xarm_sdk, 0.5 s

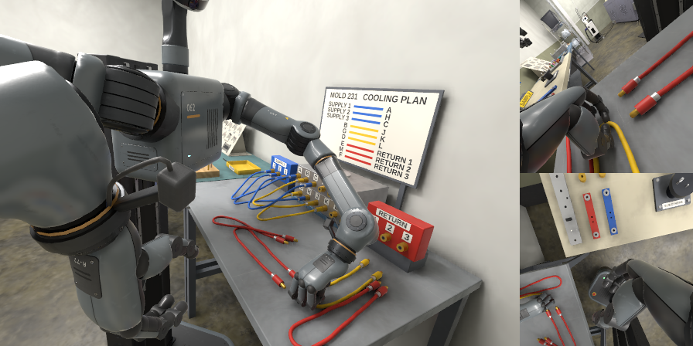R 292 -378 1057, 12 86 -50, -8 -49 -87, 48, tips 17 15 124, 26 79 125, 6 79 125, -13 40 66. L 452 -103 817, 0 -1 -100, 73 69 0, 0, tips 18 -36 106, 24 -52 107, 6 -44 68, -13 -40 60. Base. Camera 436 -601 1279, -23 93 -30, 96 26 8
right.set_servo_cartesian([292.2, -377.8, 1057.3, -119.7, 0.5, -8.5])
right.set_gripper_position(422)
right.move_thumb(16.7, 14.7, 123.8)
right.move_index(26.4, 78.7, 124.7)
right.move_middle(5.6, 78.9, 124.8)
right.move_ring(-13.1, 39.9, 66.4)
left.set_servo_cartesian([452.1, -102.6, 817.4, -179.8, 0.4, 133.5])
left.set_gripper_position(0)
left.move_thumb(18.1, -35.6, 106.1)
left.move_index(24.4, -52.3, 107.4)
left.move_middle(5.6, -44.0, 68.0)
left.move_ring(-13.2, -40.2, 60.0)
base.move(0.0, 0.0, 0.0)

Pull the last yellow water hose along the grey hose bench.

right.set_servo_cartesian([293.2, -378.1, 1056.8, -119.7, 0.6, -8.5])
right.set_gripper_position(424)
right.move_thumb(16.8, 14.4, 123.8)
right.move_index(26.1, 78.9, 124.7)
right.move_ring(-13.3, 39.8, 66.5)
left.set_servo_cartesian([453.1, -100.6, 822.5, -177.4, 0.4, 133.1])
left.set_gripper_position(4)
left.move_thumb(20.8, -53.9, 96.7)
left.move_index(23.5, -36.1, 96.6)
left.move_middle(5.6, -45.0, 63.7)
left.move_ring(-13.4, -42.1, 56.8)
